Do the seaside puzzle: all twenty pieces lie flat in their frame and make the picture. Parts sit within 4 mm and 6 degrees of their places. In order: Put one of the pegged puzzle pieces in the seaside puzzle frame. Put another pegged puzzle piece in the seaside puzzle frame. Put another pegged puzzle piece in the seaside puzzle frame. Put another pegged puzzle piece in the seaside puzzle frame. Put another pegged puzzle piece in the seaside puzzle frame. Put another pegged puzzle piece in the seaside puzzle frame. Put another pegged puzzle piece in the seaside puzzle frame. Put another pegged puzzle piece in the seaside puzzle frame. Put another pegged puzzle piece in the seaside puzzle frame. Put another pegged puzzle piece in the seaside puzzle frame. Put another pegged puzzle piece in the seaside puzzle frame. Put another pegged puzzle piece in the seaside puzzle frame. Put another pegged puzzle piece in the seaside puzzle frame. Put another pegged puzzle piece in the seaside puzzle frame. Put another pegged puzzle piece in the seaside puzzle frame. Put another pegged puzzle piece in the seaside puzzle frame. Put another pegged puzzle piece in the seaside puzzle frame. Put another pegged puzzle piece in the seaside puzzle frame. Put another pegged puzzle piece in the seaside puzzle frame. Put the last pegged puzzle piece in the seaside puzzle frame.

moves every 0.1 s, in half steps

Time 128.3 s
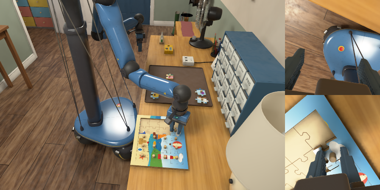C540 R542687398500600500587500450028e487636456 L499681606500600500511500401094e424641585

R502480504502498500500
R509472511
R523476526500496500500
R539488546500492500500
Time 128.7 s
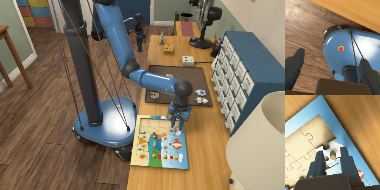C540 R545682401500600500588500452028e488635456 L499681606500600500511500401094e424641585

R556496568500488500500
R568500585500486500500
R575500592500486500500
R579500594500486500500
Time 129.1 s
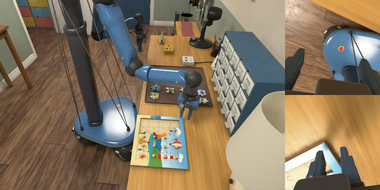C540 R559681418500600500592500461028e493635462 L499681606500600500511500401094e424641585

R579500596500484500500
R577500596502484498500
R577498594502486498500
R577498592500486500500
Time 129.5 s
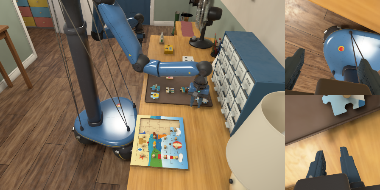C540 R576681439500600500596500472028e502632468 L499681606500600500511500401094e424641585

R568500583500486500500
R556502566502490498500
R537504546502492498500
R521504526
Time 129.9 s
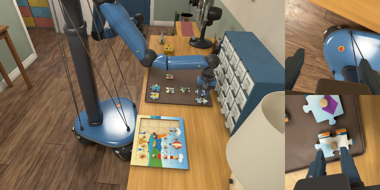C540 R589682454500600500598500480028e511628472 L499681606500600500511500401094e424641585

R507504509
R502502502500500500500
R500500500
hold
